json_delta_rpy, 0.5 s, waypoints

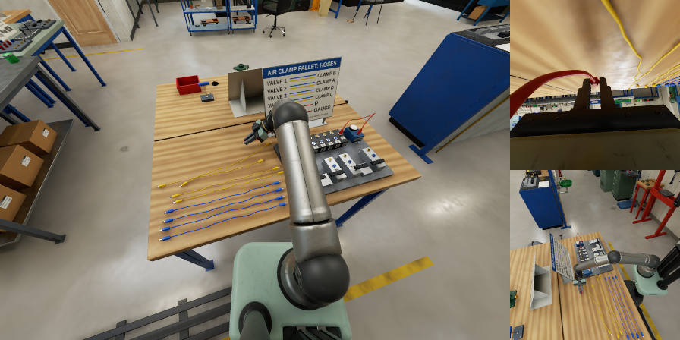R 660 196 53, -13 76 -64, -99 -16 0, 14. Base. Head 0 55. Camera 4 150 713, 58 0 -82, 0 -100 0

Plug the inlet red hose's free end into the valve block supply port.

{"arm": {"position": {"x": -12.0, "y": -88.0, "z": 48.7}, "rotation": {"roll": -22.3, "pitch": -3.6, "yaw": 27.8}, "grip": 0.00}, "base": {"forward": 0.0, "left": 0.1, "turn_left": 0.0}}
